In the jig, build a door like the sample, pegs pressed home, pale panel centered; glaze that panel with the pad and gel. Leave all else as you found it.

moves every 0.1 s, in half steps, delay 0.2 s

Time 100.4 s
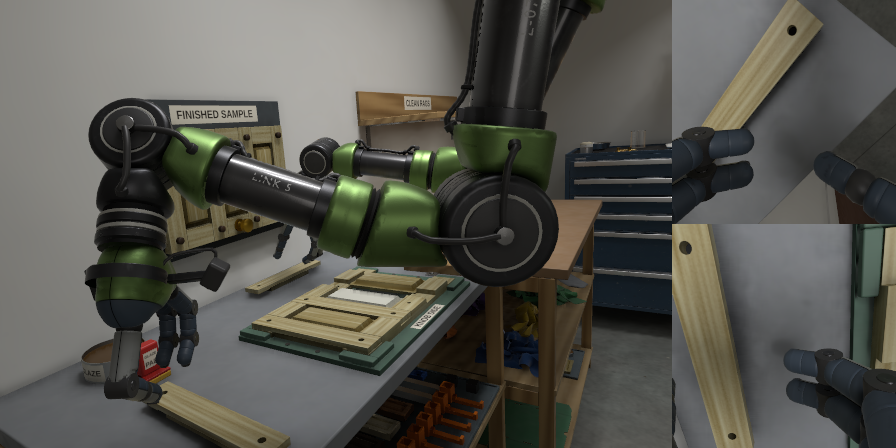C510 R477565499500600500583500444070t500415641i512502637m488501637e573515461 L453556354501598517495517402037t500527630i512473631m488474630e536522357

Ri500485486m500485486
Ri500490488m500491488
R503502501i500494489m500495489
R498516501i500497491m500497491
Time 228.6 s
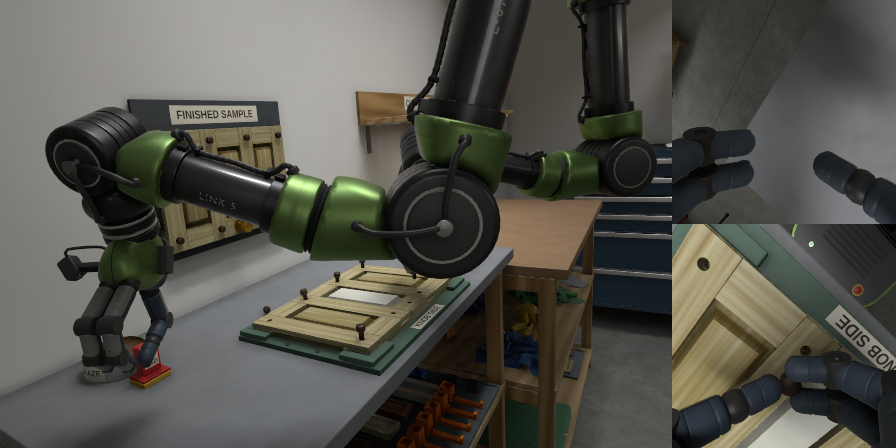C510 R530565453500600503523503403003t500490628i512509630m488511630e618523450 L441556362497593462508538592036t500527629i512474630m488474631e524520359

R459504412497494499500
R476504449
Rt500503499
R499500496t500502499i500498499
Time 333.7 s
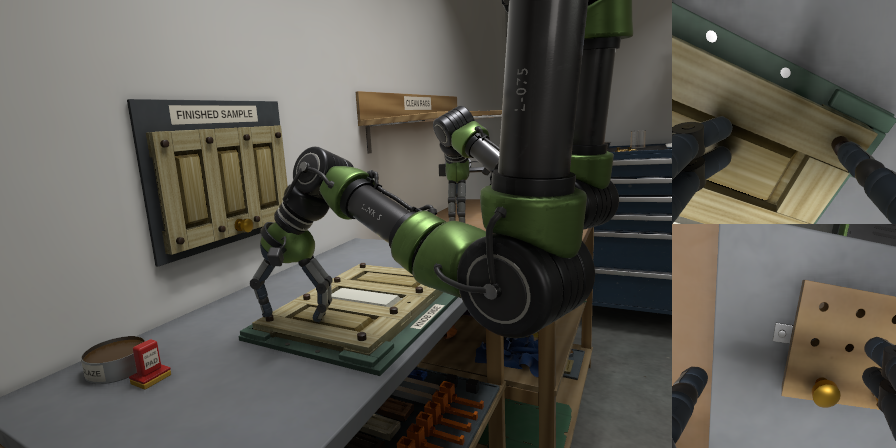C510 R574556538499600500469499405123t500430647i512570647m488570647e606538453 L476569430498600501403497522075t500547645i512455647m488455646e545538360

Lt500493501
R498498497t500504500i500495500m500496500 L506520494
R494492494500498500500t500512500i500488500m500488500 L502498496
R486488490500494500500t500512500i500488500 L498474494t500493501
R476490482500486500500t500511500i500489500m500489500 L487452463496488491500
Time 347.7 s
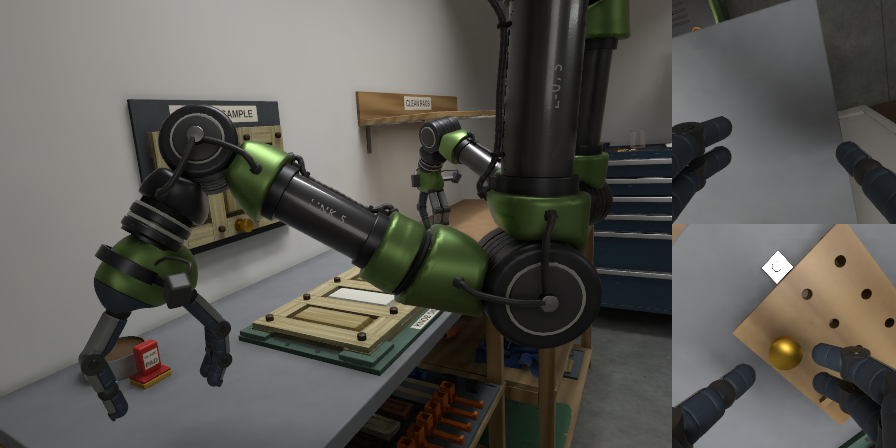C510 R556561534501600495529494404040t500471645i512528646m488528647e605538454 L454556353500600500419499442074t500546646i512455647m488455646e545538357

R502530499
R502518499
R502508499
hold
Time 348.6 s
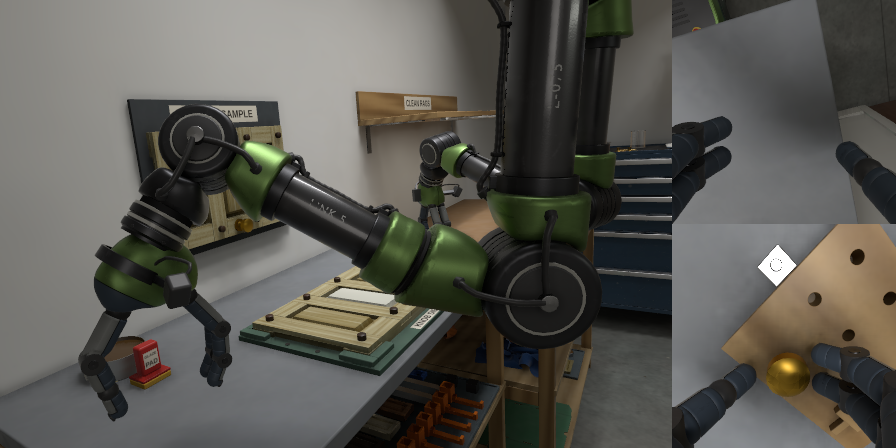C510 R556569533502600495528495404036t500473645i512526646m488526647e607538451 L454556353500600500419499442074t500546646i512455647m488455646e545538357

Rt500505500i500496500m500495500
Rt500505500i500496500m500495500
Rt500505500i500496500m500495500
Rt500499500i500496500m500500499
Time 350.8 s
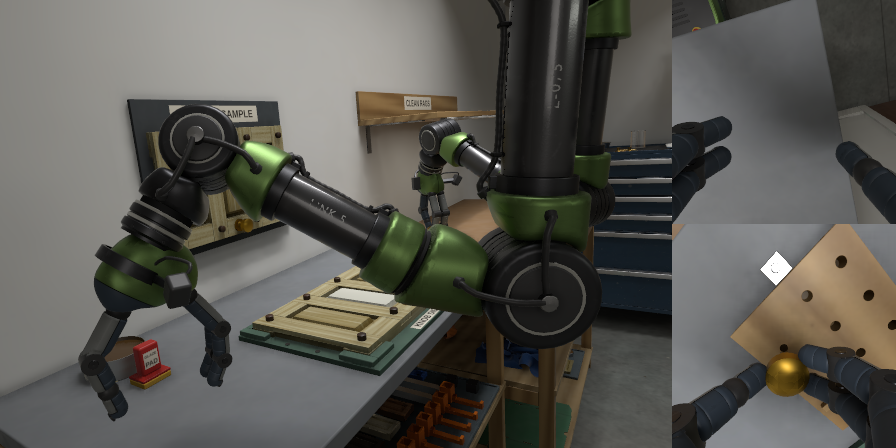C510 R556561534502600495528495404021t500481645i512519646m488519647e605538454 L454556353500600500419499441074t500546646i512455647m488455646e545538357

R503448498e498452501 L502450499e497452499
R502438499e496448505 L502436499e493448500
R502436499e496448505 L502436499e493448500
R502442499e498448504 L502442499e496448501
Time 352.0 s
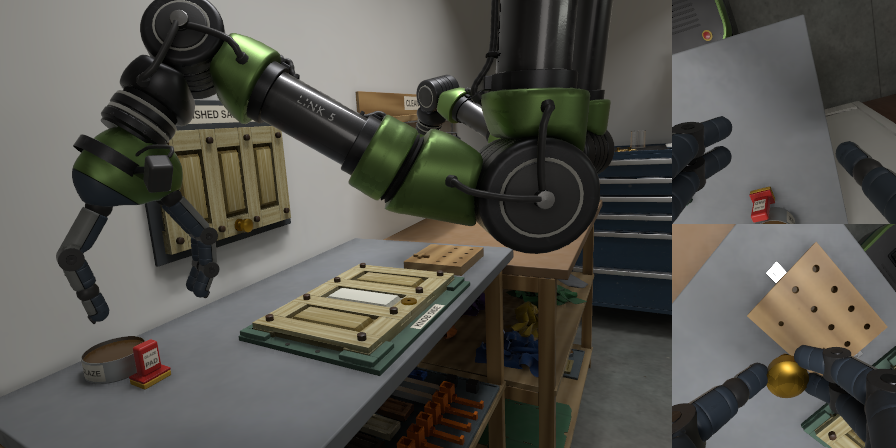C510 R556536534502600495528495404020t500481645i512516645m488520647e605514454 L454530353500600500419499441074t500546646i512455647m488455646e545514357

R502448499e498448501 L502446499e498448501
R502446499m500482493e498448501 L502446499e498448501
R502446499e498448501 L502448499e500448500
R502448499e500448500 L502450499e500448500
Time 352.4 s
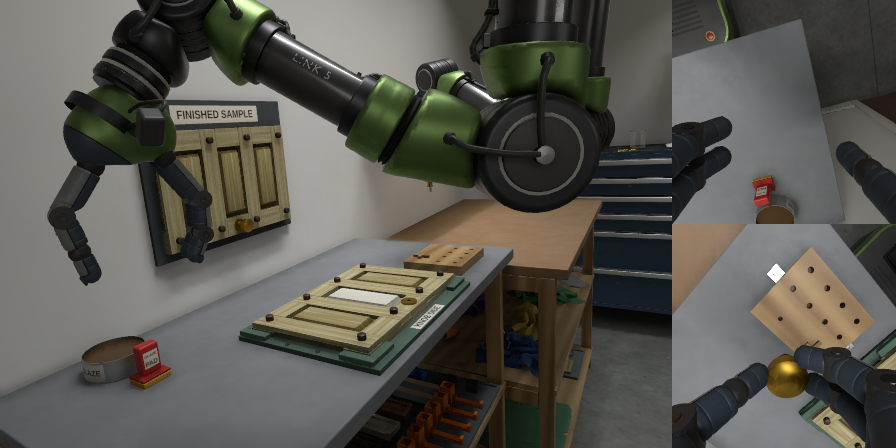C510 R556526534502600495528495404020t500481645i512516645m488520647e605503454 L454520353500600500419499441074t500546646i512455647m488455646e544503357

R502458499e501448497 L502458499e504448499
R503470498e502458496 L503470498e506458498
R503484498
hold
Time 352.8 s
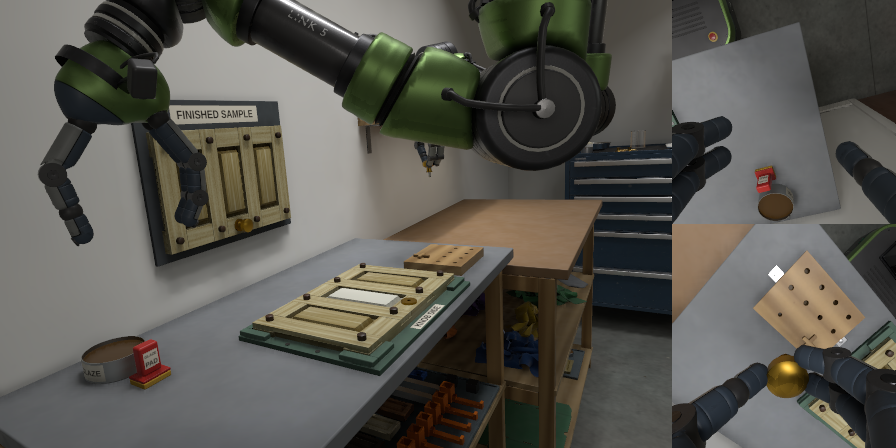C510 R556518534502600495528495404020t500481645i512516645m488520647e605494454 L454512353500600500419499442074t500546646i512455647m488455646e545494357

hold
L500496500
hold
hold
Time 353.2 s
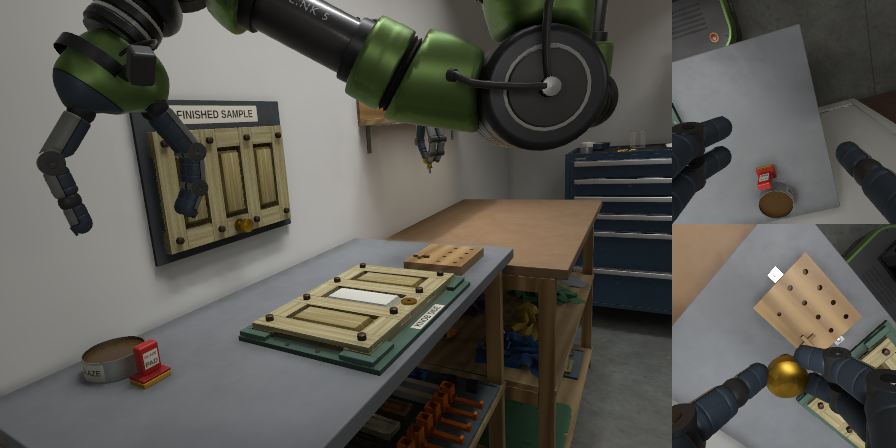C510 R556517533502600495528495404020t500481645i512516645m488520647e606493453 L454511353500600500419500441074t500546646i512455647m488455646e546493356

R494498473500490500500
R485502445498480501500
R473522408498466501500
R465542384500458500500
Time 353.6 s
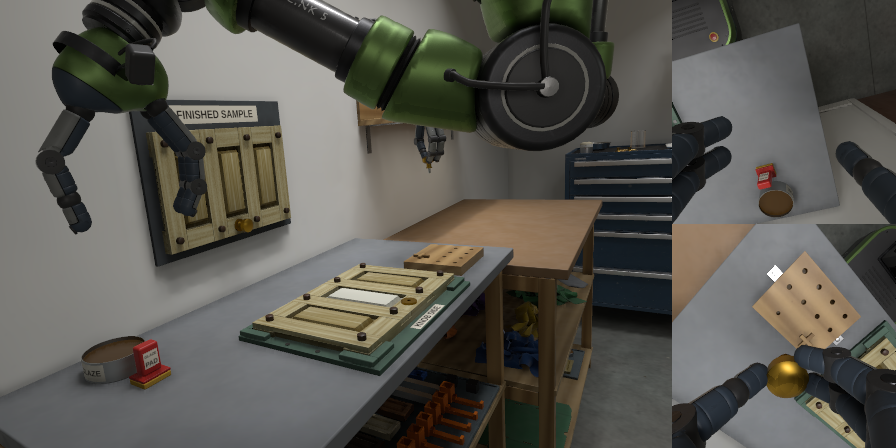C510 R555517530502600495533495406020t500481645i512516645m488520647e607493451 L454511353500600500419499442074t500546646i512455647m488455646e545493357

R460558366500452500500
R458562363500448500500i500494498m500481492
R458566360498448501500
R458566363498448501500
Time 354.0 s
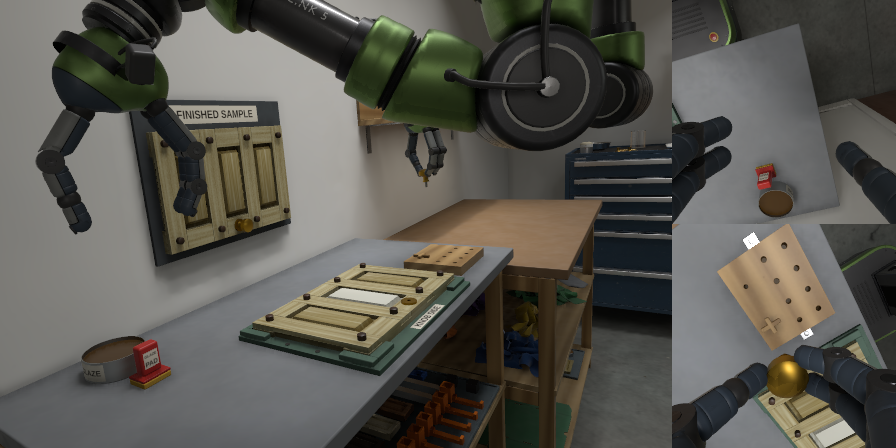C510 R548526509504600496557495418020t500481645i512516645m488520647e618493440 L454511353500600500419499441074t500546646i512455647m488455646e545493357

R459568362498450501500
R458566363498448501500
R458568360497448502500
R457566361497448502500
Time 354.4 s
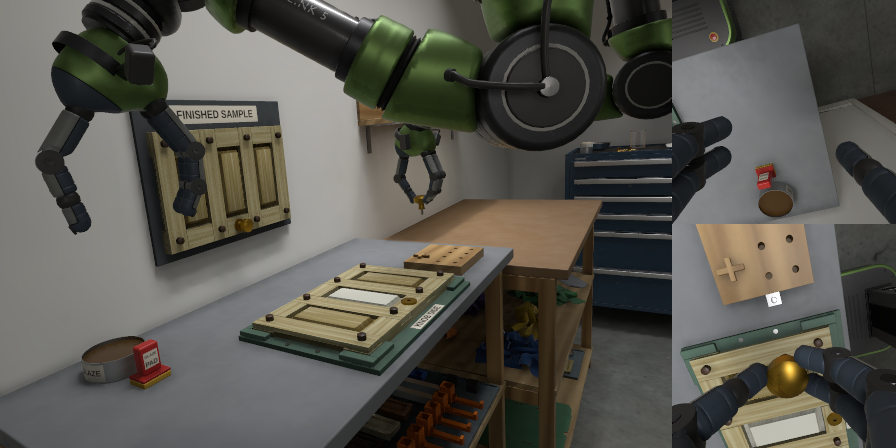C510 R541537485505600498579494439019t500481645i512516645m488520647e629491439 L454511353500600500419499442074t500546646i512455647m488455646e545493357

R458566360497450502500
R457566361498450501500
R458566363498450501500
R459564369498450501500
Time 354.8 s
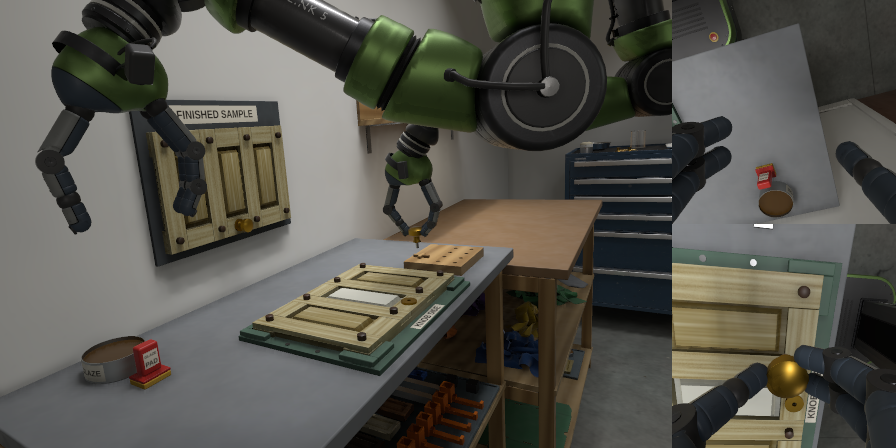C510 R533549461506600499594494467019t500481645i512516645m488520647e632490446 L454511353500600500419499442074t500546646i512455647m488455646e545493357

R466556391497460502500
R474544417497470502500
R485526452498484501500
R495512477498492501500
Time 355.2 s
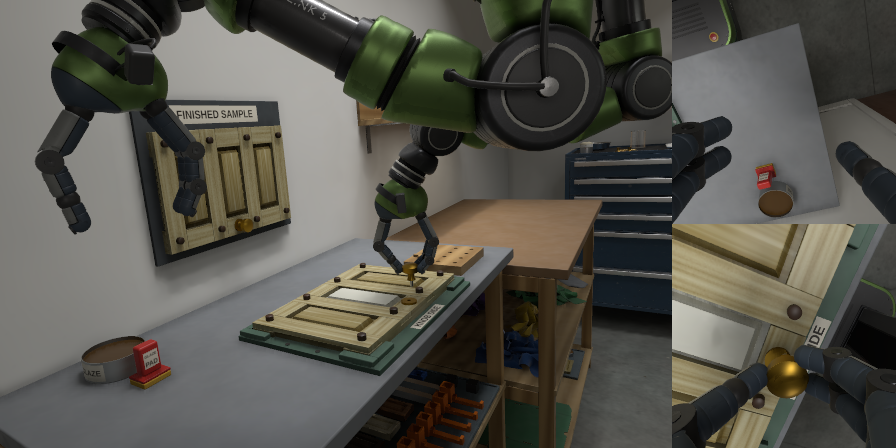C510 R527560441506600500599494492019t500481645i512516645m488520647e626492451 L453511353500600500419499442074t500546646i512455647m488455646e545493357

R499502496
hold
hold
R501500509
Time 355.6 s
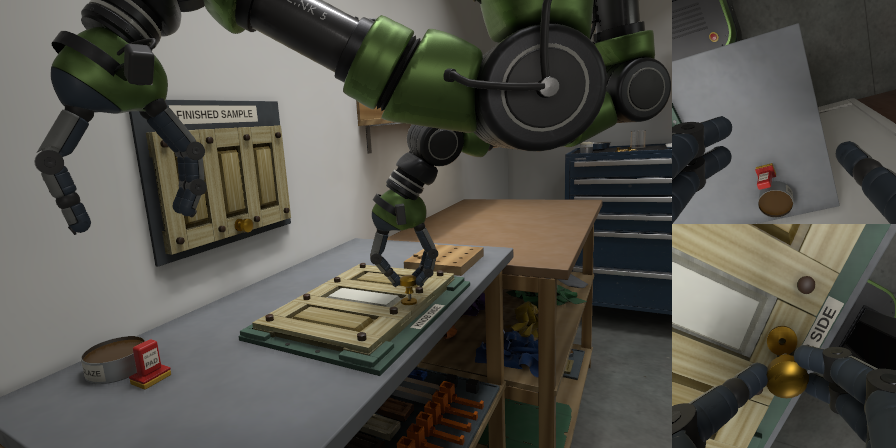C510 R526561438506600500600494495019t500481645i512516645m488520647e625492451 L454511353500600500419500442074t500546646i512455647m488455646e545493357

R500502514
R501506516
R502506513
R503506508
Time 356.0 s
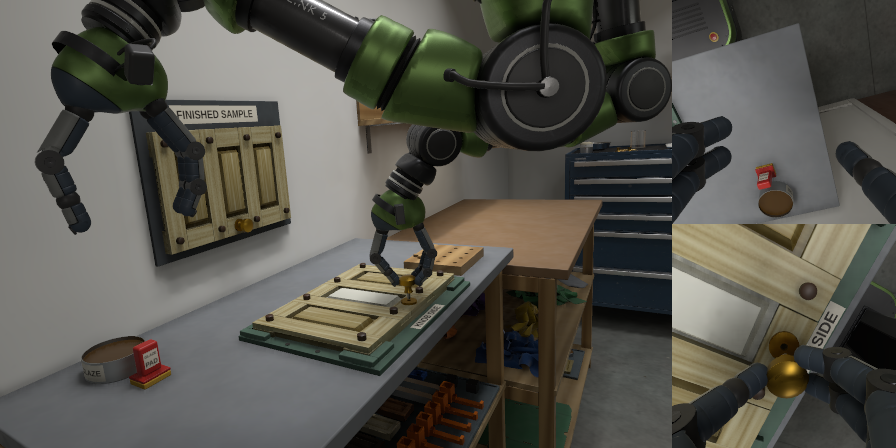C510 R525562440506600499600494495019t500481645i512516645m488520647e625492451 L453511353500600500419500441074t500546646i512455647m488455646e545493357

R502504503
R503504501t500515495i500495499m500480492
R503504501
hold
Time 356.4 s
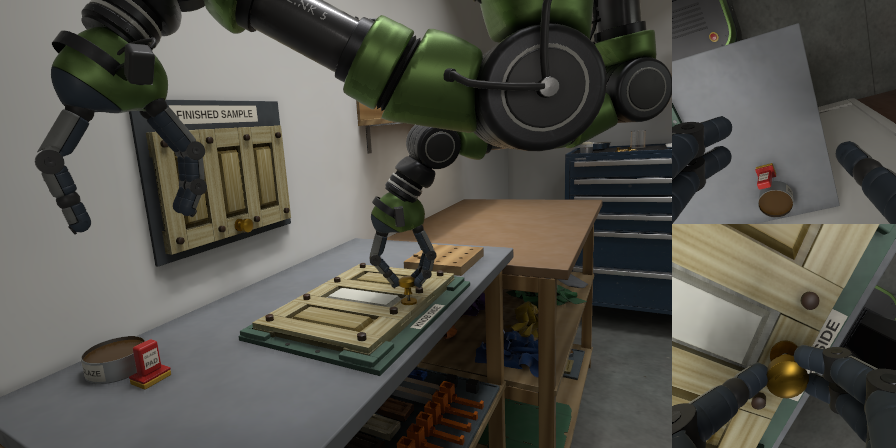C510 R526563441506600499600494495019t500481645i512516645m488520647e625492450 L454511353500600500419500442074t500546646i512455647m488455646e545493357

R500502500
R502502499
R503502498
R504502499
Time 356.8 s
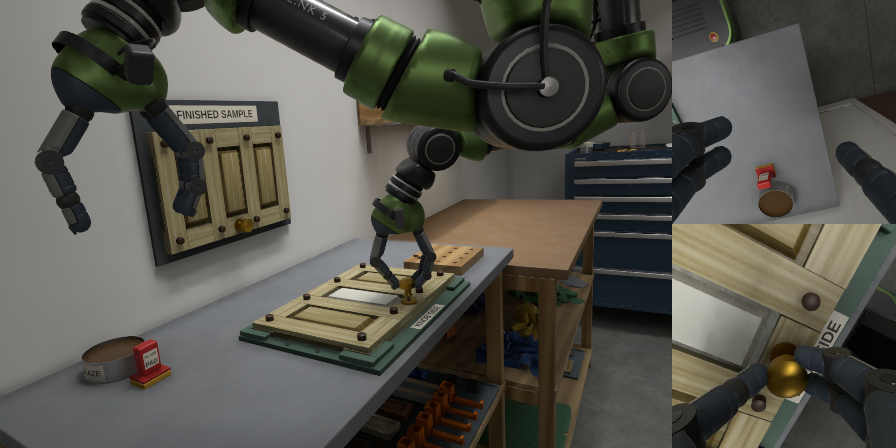C510 R525564441506600499600494495020t500481645i512516646m488520647e624492450 L453511353500600500419500442074t500546646i512455647m488455646e545493357

R504504499
R503506501
R502508499
hold
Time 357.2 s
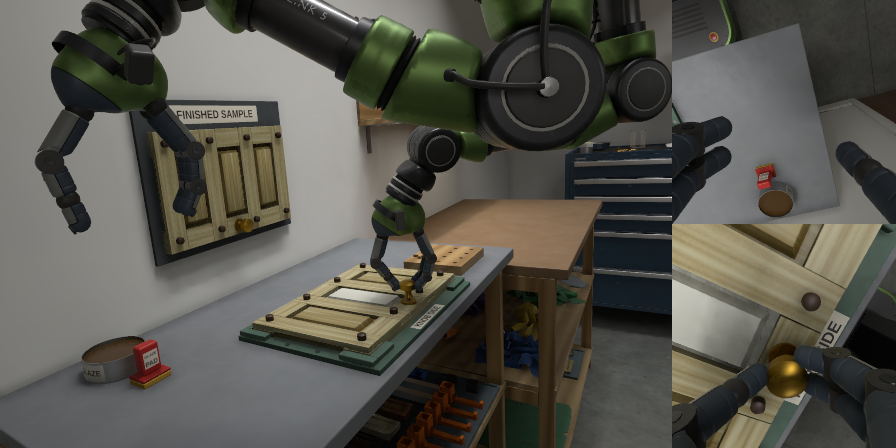C510 R526564441506600499600494495020t500481645i512516646m488520647e625492450 L454511353500600500419500442074t500546646i512455647m488455646e545493357

hold
hold
R501502497500516500500t500522490i500488495m500474487
R502502496501538497500t500525488i500486494m500471486
R502504496499572496500i500485494m500471485
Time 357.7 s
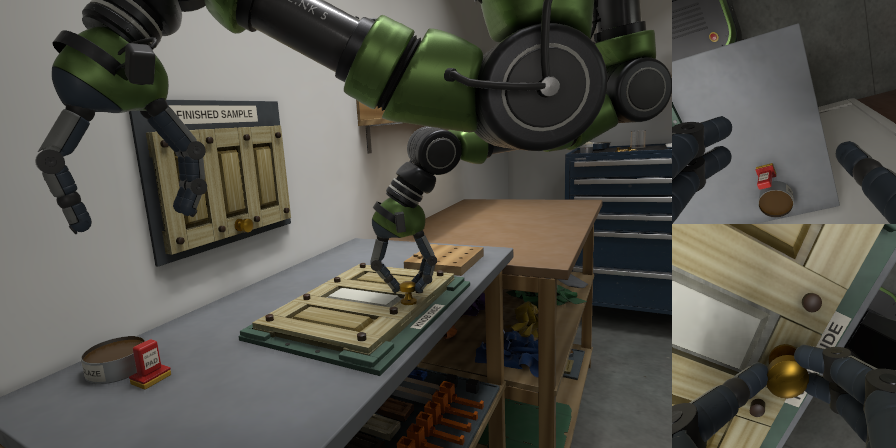C510 R526565441505600499600495495019t500482645i512516646m488520647e624492450 L454511353500600500419499442074t500546646i512455647m488455646e545493357

R503502498499600496500t500525488
R503502498498624497500m500470485
R502502499498638497500
R502502499496644498500
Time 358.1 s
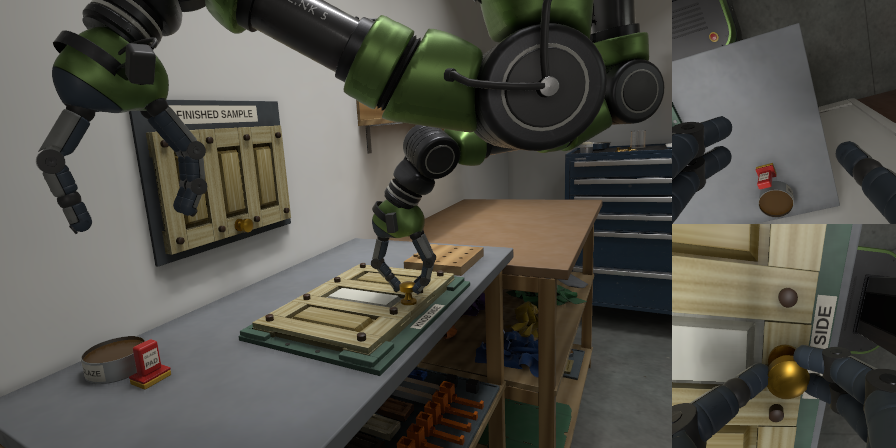C510 R526565441507600496588492453018t500482644i512515646m488520646e622492451 L454511353500600500419499442074t500546646i512455647m488455646e545493357

R502502499496646498500
R502502499496648498500
R502502499494648499500
R500502500493648500500
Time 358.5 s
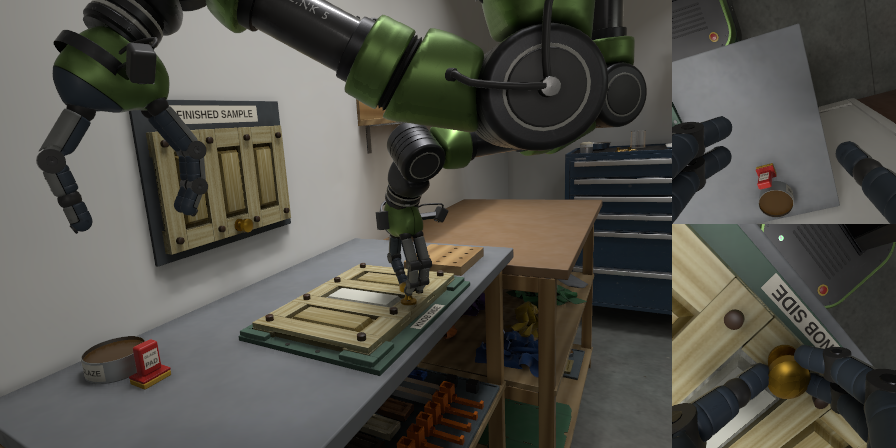C510 R527565441501599489512489401018t500483644i512516646m488521646e611493449 L454511353499600500419499442074t500546646i512455647m488455646e545493357

R500502500494646502500
R500502500496620501500
R500500500498584501500t500523490
R499500503498546501500
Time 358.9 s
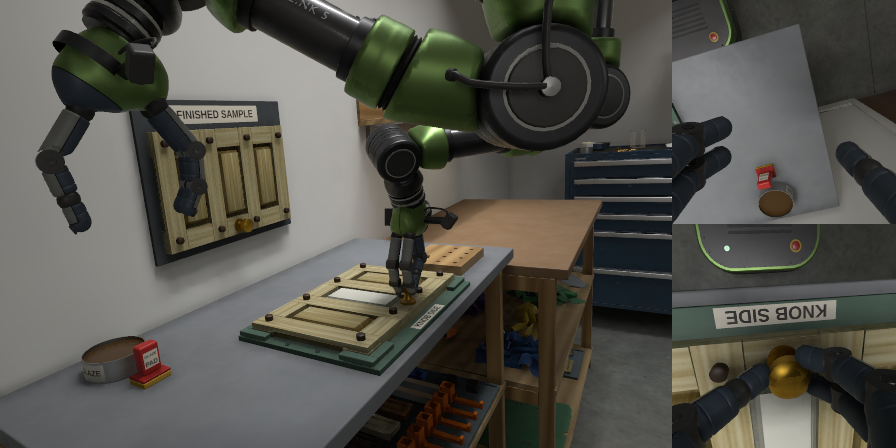C510 R527565440490599490434486426018t500483644i512516646m488521647e605493448 L454511353500600500419499441074t500546646i512455647m488455646e545493356

hold
hold
hold
R501500502500500500500
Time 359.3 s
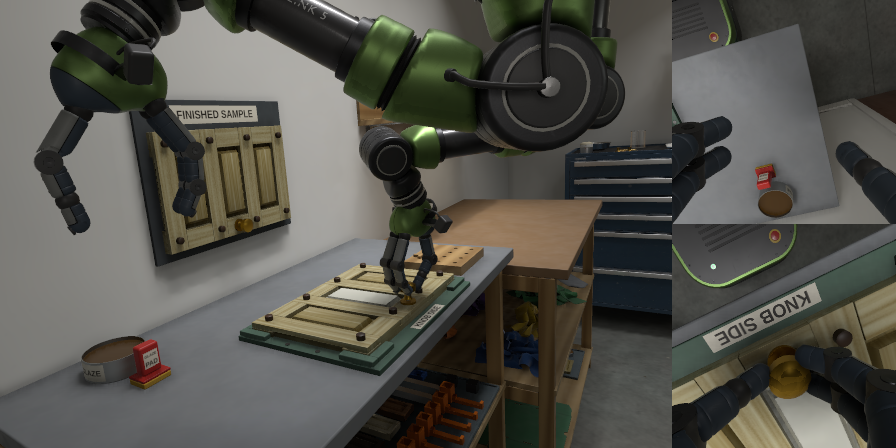C510 R527565440489599491421486440018t500483644i512516646m488521647e604493448 L454511353500600500419500441074t500546646i512455647m488455646e545493356

hold
hold
hold
hold
Rt500512496i500492497m500483494
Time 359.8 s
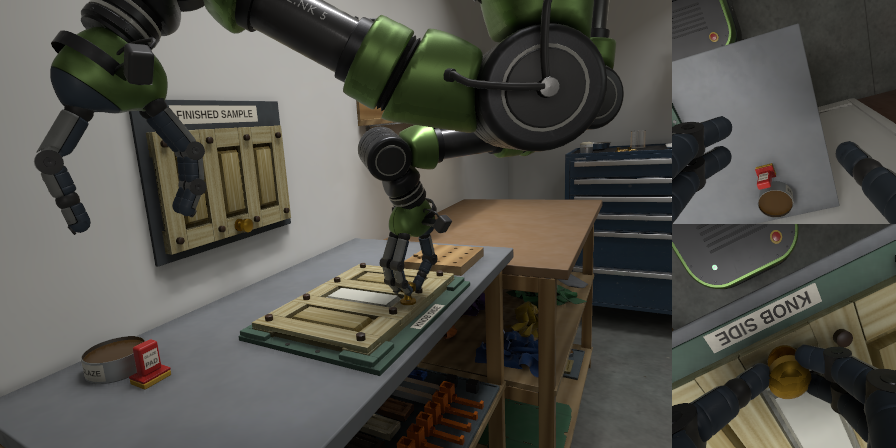C510 R527565440490599491421487440019t500483644i512517646m488521647e603493448 L453511353500600500419500442074t500546646i512455647m488455646e545493357

Rt500501500i500499500m500499500
Rt500499500i500501500m500501500
Rt500497500i500502500m500502500
Rt500496500i500503500m500503500
Ri500503500
Ri500503500
Rm500500499
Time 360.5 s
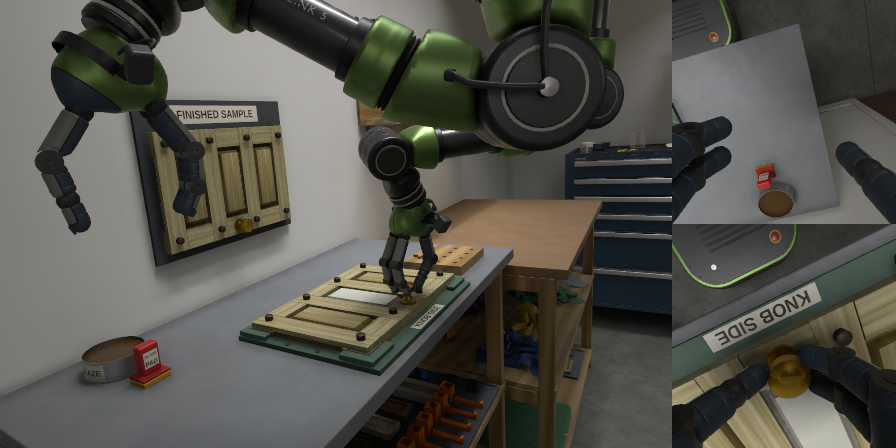C510 R527566440489599491421486440025t500480644i512520646m488524647e603493448 L453511353500600500419500442074t500546646i512455647m488455646e545493357

R504498499
Rt500499500i500502499
R503498501499492503500t500498501i500502500
R498500504499476503500t500497501i500502500
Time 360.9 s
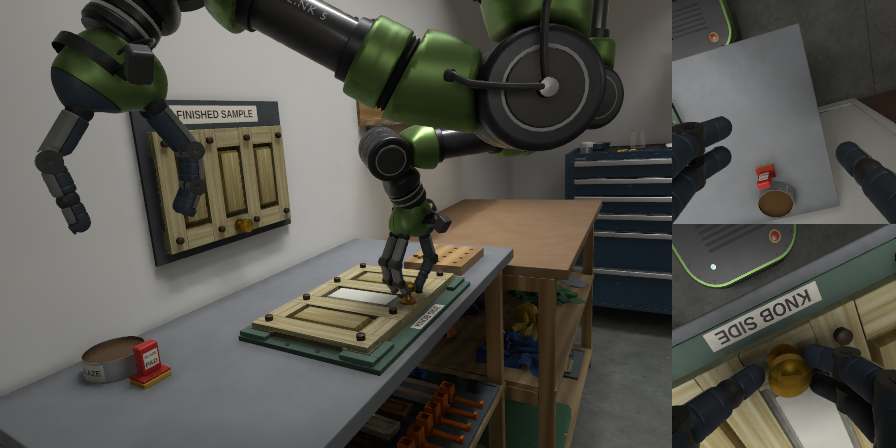C510 R527565440489599491421486440029t500478644i512523646m488525646e604493448 L454511353500600500419500442074t500546646i512455647m488455646e545493357

R496500505498444504500t500497501
R496500505497406502500
R498498504495376503500
R499498503497360502500
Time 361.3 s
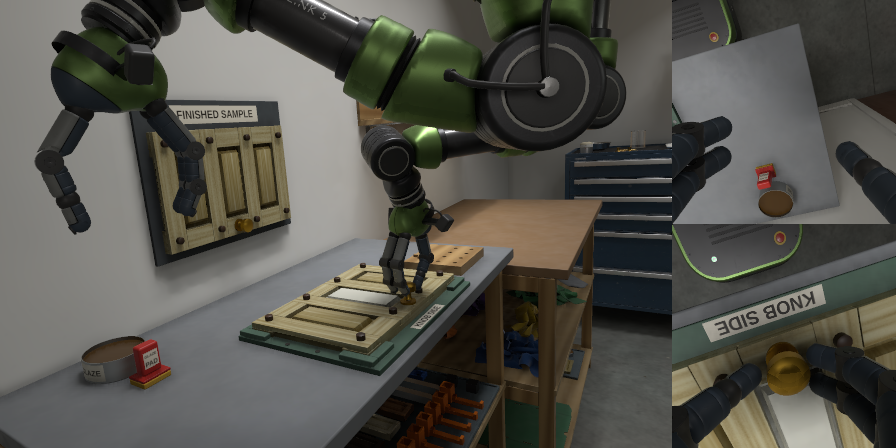C510 R527566441489599488435484426032t500475645i512524646m488525646e605493448 L454511353500600500419500441074t500546646i512455647m488455646e545493357

R498498501496354501500
R498500501496354501500
R497500499494354499500
R497500499494354499500
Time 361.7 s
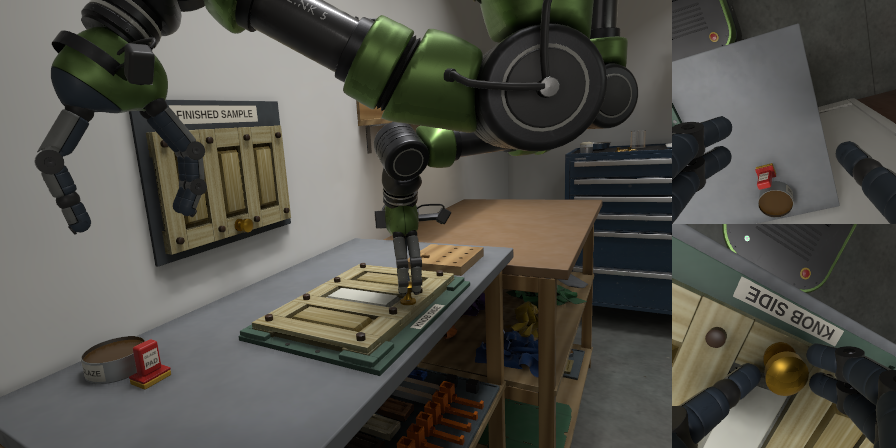C510 R526565441503598481511481402033t500474645i512524646m488525646e610493449 L454511353500600500419500442074t500546646i512455647m488455646e545493357

R499498498496354498500
R498498497497356499500
R498498497499376498500
R499500498500412500500
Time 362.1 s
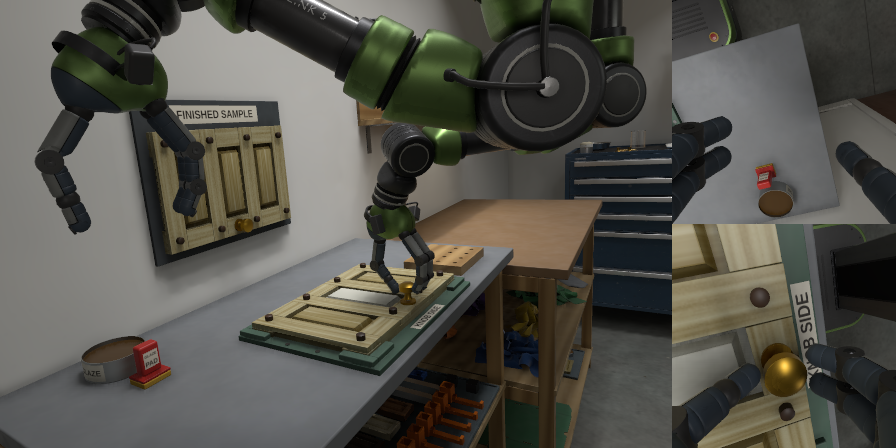C510 R526565440521597489587476456033t500474645i512524646m488525646e614493449 L453511353500600500419500442074t500546646i512455647m488455646e545493357

R500500500500450500500
hold
hold
hold
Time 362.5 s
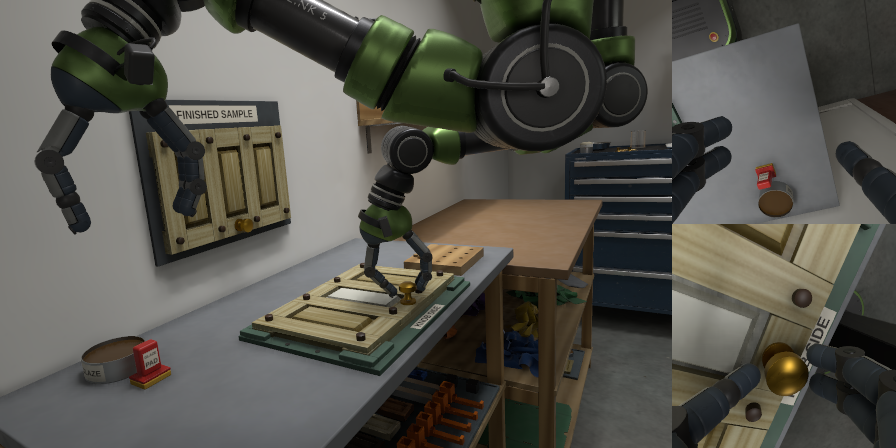C510 R525566440524597499597476494033t500474645i512524646m488525646e614493449 L454511353500600500419500442074t500546646i512455647m488455646e545493357

R503498501500500500500
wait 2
Rt500505500i500496500m500496500
hold
Ri500496500m500496500
Ri500496500m500496500
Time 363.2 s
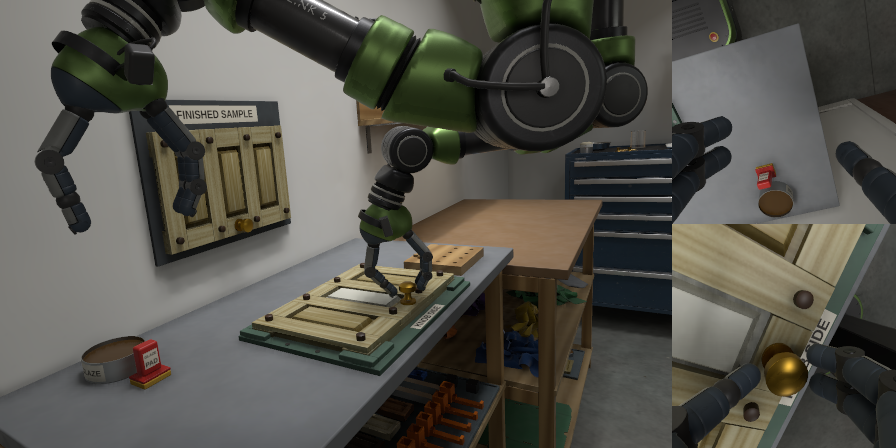C510 R525565440524597499597476495029t500477645i512523646m488524646e614493449 L454511353500600500419500442074t500546646i512455647m488455646e545493357

Rt500499500i500496500m500496500
Ri500496500m500501500
Rt500507498i500497499m500496499
Rt500519493i500489496m500488496
Rt500522490i500486494m500484494
Rt500520491
R503500501500508500500t500520492i500485494m500484494
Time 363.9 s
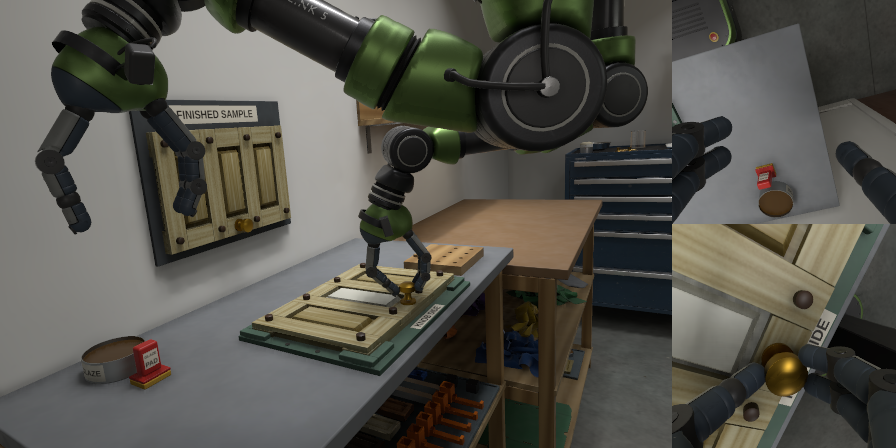C510 R525565441524597499597476495023t500480645i512519646m488520646e614493449 L454511353500600500419500442074t500546646i512455647m488455646e545493357

R503500501500524500500i500484494m500483494
R504502502500556500500t500520492
R505502504500596500500m500482494
R508502504500626500500t500522490i500482493m500481493
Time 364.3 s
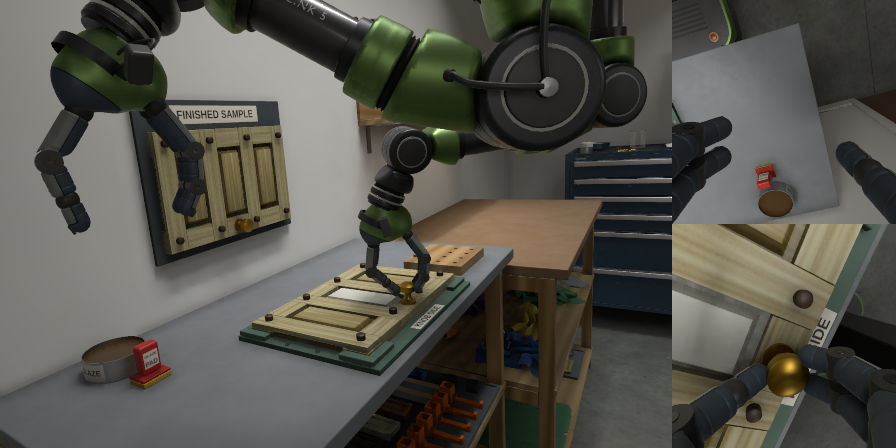C510 R525566441524597498597476490021t500481644i512518646m488520646e614493449 L453511353500600500419500442074t500546646i512455647m488455646e545493357

R508502504500642500500t500525489i500480492m500479492
R508500504500646500500t500527487i500479491m500478491
R509500503502646499500
R508500502502646499500
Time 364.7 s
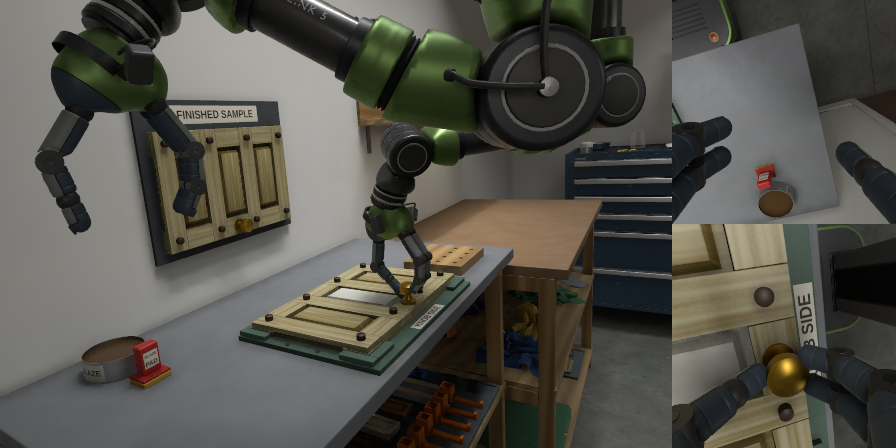C510 R526566441517597483570476433020t500481644i512518646m488520646e613493449 L453511353500600500419500442074t500546646i512455647m488455646e545493357

R507500500502646499500t500526488m500477491
R507500500502646499500
R508500497500646500500
R505500497500646500500
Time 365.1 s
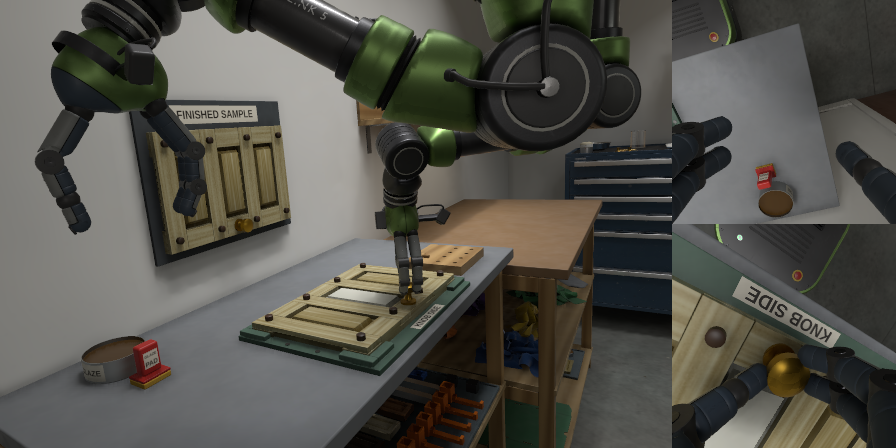C510 R527566441495597476483476405020t500482644i512518646m488520646e610493449 L454511353500600500419500441074t500546646i512455647m488455646e545493357

R505500497499646498500
R504500495499646498500
R502500496499646498500
R501500494498646501500
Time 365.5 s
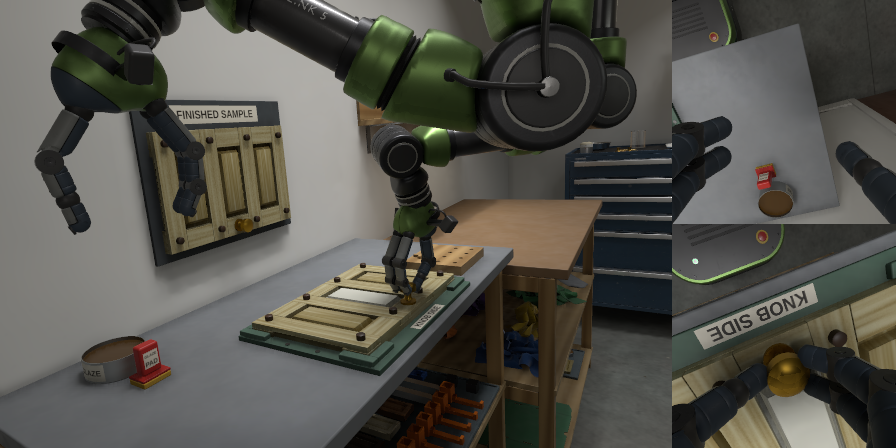C510 R527566441480597487421476444020t500482644i512518646m488520646e609493449 L454511353500600500419500441074t500546646i512455647m488455646e545493357

R499500496498646501500
R499500496498646501500
R498500497498646501500
R498500497498646501500
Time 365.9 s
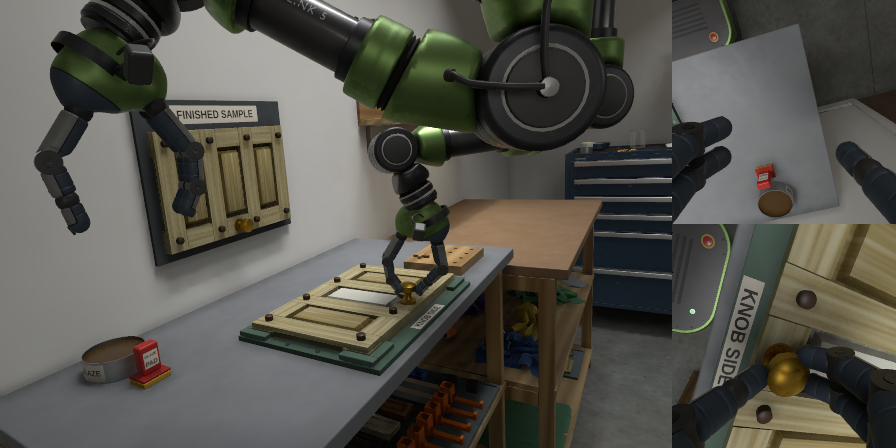C510 R527566440477597507406476524020t500482644i512518646m488520646e608493449 L453511353500600500419500441074t500546646i512455647m488455646e545493357

R496500498498648501500
R497500499499648503500
R496502501499648503500
R497502502499646503500
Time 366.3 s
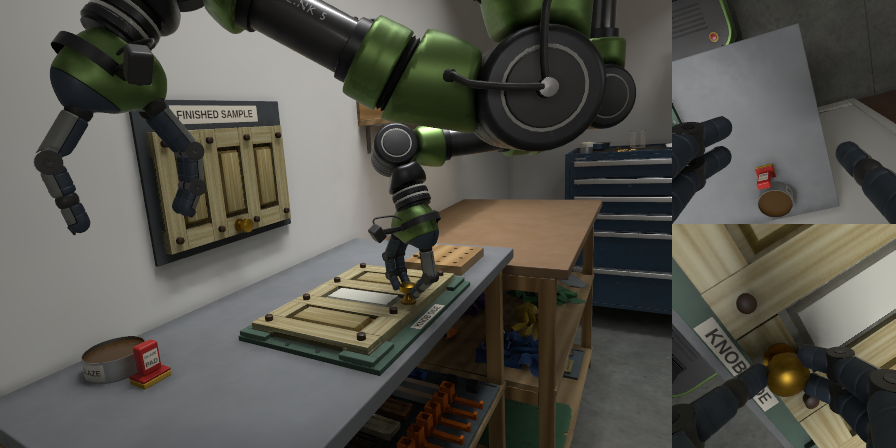C510 R526566439494597523469476592020t500482644i512518646m488520646e610493449 L453511353500600500419500441074t500546646i512455647m488455646e545493357

R498500504499646503500
R498500504499646503500
R501502504501646504500
R501500504501628504500
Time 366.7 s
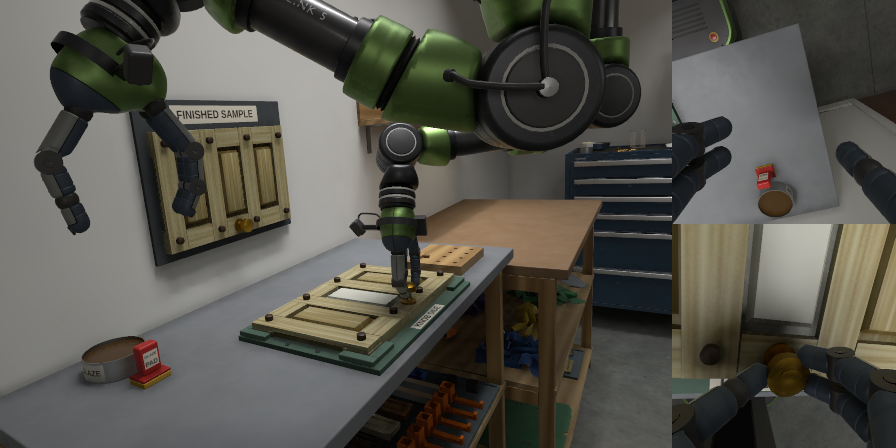C510 R526566440514597520551475583020t500481644i512518646m488520646e612493449 L453511353500600500419500442074t500546646i512455647m488455646e545493357

R501500502502596503500
R501500502501558502500
R500500500501528502500
hold
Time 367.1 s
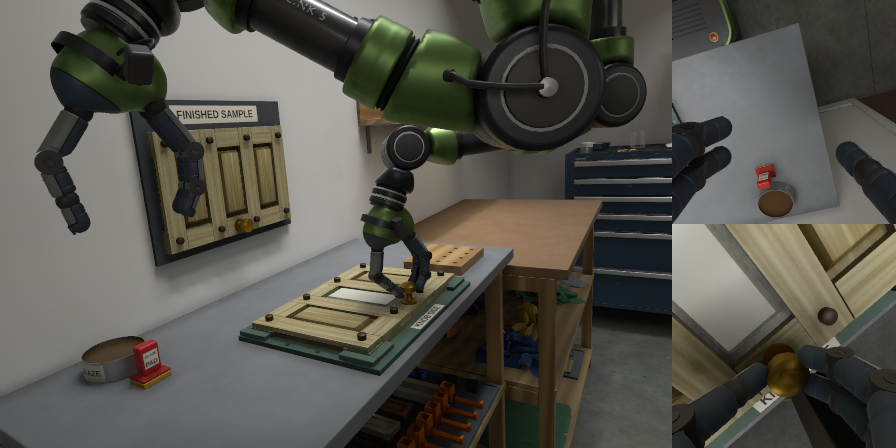C510 R525566440523597507593476529020t500482644i512518646m488520646e614493449 L454511353500600500419500442074t500546646i512455647m488455646e545493357

hold
hold
Rt500519492i500483493m500482493
Rt500507498i500494498m500494498
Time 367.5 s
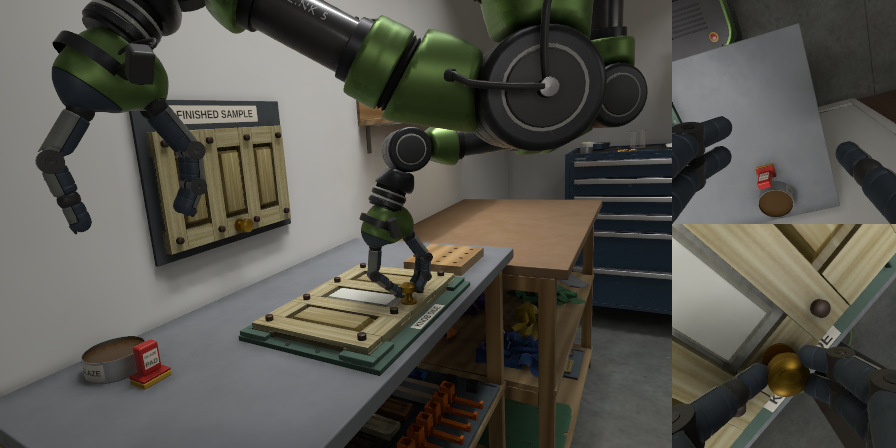C510 R525566440523597505595476522021t500481644i512519646m488520646e614493449 L454511353500600500419499442074t500546646i512455647m488455646e545493357

Rt500499500i500501500m500501500
Rt500498500i500502500m500502500
Rt500497500i500503500m500503500
Rt500497500
hold
Rt500499500i500501500
R503500501500498500500
R503498501500484500500
R504498499500462500500
R505496497500424500500t500499500i500501500
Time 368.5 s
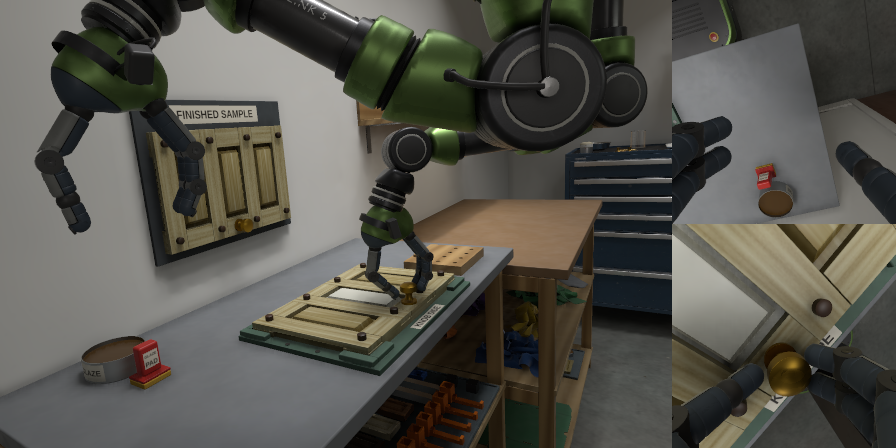C510 R525566440523597506594476523029t500477644i512523646m488524646e614493449 L454511353500600500419500441074t500546646i512455647m488455646e545493356

R507498496500390500500t500498501
R506498494500366500500i500502500m500501500
R505500497498356501500t500498501
R505498497498354501500
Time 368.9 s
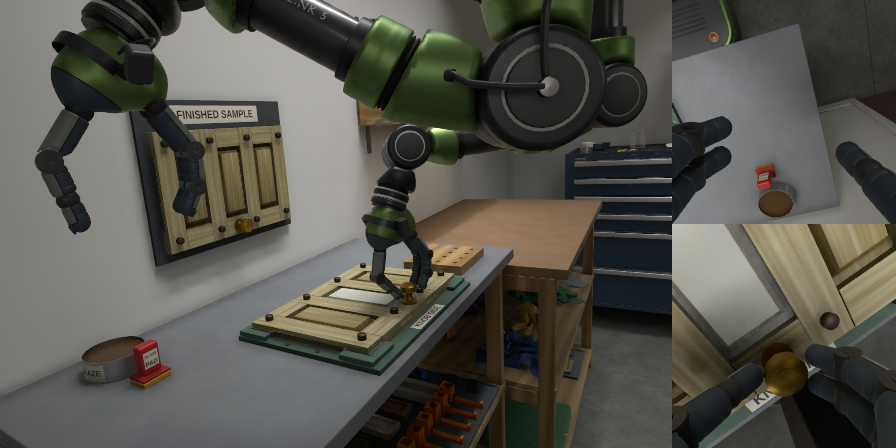C510 R526566440519597516573475563031t500476645i512524646m488524646e613493449 L454511353500600500419500442074t500546646i512455647m488455646e545493356

R506498498497354499500t500499500
R506498498500354500500
R507500500499354498500
R508500502500354500500
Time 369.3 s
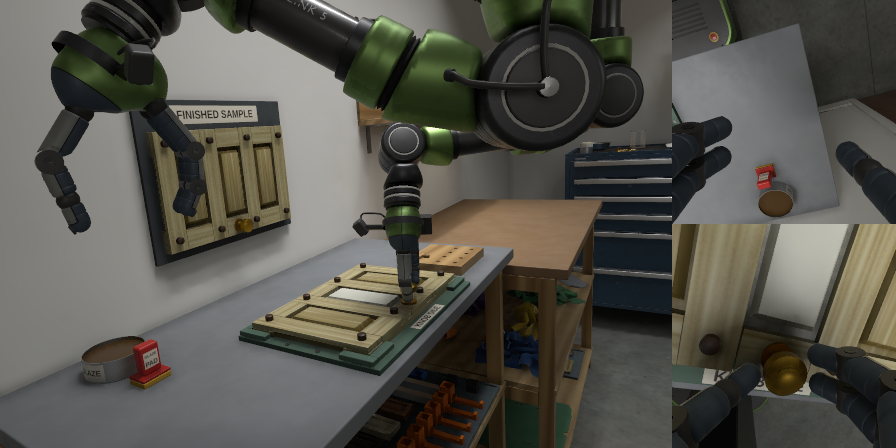C510 R526566440502597524509476597033t500475645i512525646m488525646e612493449 L454511353500600500419500442074t500546646i512455647m488455646e545493357

R507500503499354498500
R505500504499354498500
R503498505499356498500
R503498505500356500500
